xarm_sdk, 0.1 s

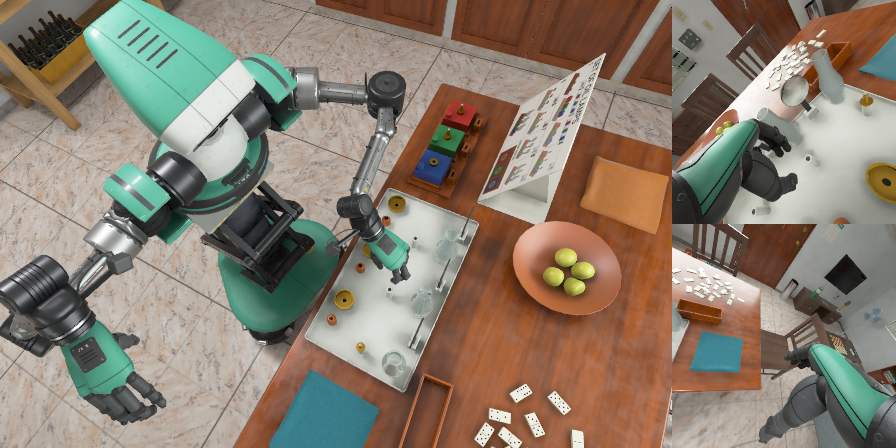R 397 -417 435, 0 0 -100, 94 -34 0, 96, tips 15 -12 123, 21 106 124, 4 106 125, -13 107 122, -28 104 102. L 549 52 128, 0 0 -100, -100 4 0, 32, tips 15 -24 124, 24 -70 126, 6 -70 125, -10 -40 66, -22 -39 59. Base. Camera 755 -260 1092, -36 31 -88, 78 62 -10
right.set_servo_cartesian([397.3, -417.5, 434.9, -180.0, 0.3, 70.1])
right.set_gripper_position(850)
right.move_thumb(15.0, -12.1, 123.1)
right.move_index(21.1, 105.7, 124.2)
right.move_middle(4.0, 106.3, 125.3)
right.move_ring(-12.5, 106.7, 121.6)
right.move_little(-28.1, 104.4, 102.2)
left.set_servo_cartesian([549.2, 52.2, 127.8, 180.0, 0.1, -92.3])
left.set_gripper_position(281)
left.move_thumb(14.6, -23.6, 124.0)
left.move_index(23.8, -70.4, 125.5)
left.move_middle(6.5, -70.2, 125.0)
left.move_ring(-10.1, -40.1, 66.1)
left.move_little(-21.5, -39.0, 59.5)
base.move(0.0, 0.0, 0.0)

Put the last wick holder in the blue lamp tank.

right.set_servo_cartesian([397.3, -417.4, 435.1, -180.0, 0.2, 70.1])
right.move_thumb(14.9, -12.0, 123.1)
right.move_index(21.1, 105.6, 124.3)
right.move_ring(-12.6, 106.7, 121.6)
left.set_servo_cartesian([563.8, -3.2, 128.4, 179.9, 0.1, -94.4])
left.move_thumb(14.6, -23.7, 124.0)
left.move_index(23.8, -70.3, 125.6)
left.move_middle(6.5, -70.6, 125.7)
left.move_ring(-10.2, -40.3, 65.8)
left.move_little(-21.0, -39.1, 59.3)
